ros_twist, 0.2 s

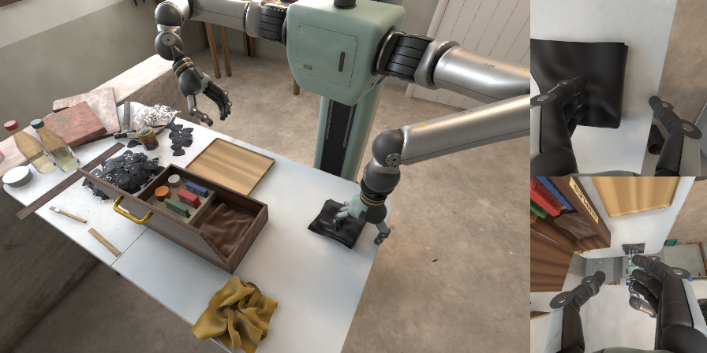R 467 -147 242, 8 74 -66, -100 4 -8, 38, tips 0 -29 145, 23 28 147, 0 27 147, -23 28 146. L 409 326 21, 1 -1 -100, -7 100 -1, 90, tips 0 55 145, 23 -53 147, 0 -53 146, -23 -54 146. Base. Camera 885 418 729, -49 -46 -74, -64 77 -4

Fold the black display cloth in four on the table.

right_twist: {linear: {x: 0.000, y: 0.000, z: 0.000}, angular: {x: 0.00, y: 0.00, z: 0.00}}
right_gripper: {position: 0.040}
right_thumb: {thumb_x: 0.000, thumb_y: 0.000, thumb_z: 0.000}
right_index: {index_x: 0.000, index_y: 0.000, index_z: 0.000}
right_middle: {middle_x: 0.000, middle_y: 0.000, middle_z: 0.000}
right_ring: {ring_x: 0.000, ring_y: 0.000, ring_z: 0.000}
left_twist: {linear: {x: 0.001, y: -0.019, z: 0.001}, angular: {x: 0.00, y: 0.00, z: 0.00}}
left_gripper: {position: 0.090}
left_thumb: {thumb_x: 0.000, thumb_y: 0.000, thumb_z: 0.000}
left_index: {index_x: 0.000, index_y: 0.000, index_z: 0.000}
left_middle: {middle_x: 0.000, middle_y: 0.000, middle_z: 0.000}
left_ring: {ring_x: 0.000, ring_y: 0.000, ring_z: 0.000}
cmd_vel: {linear: {x: 0.000, y: 0.000}, angular: {z: 0.00}}
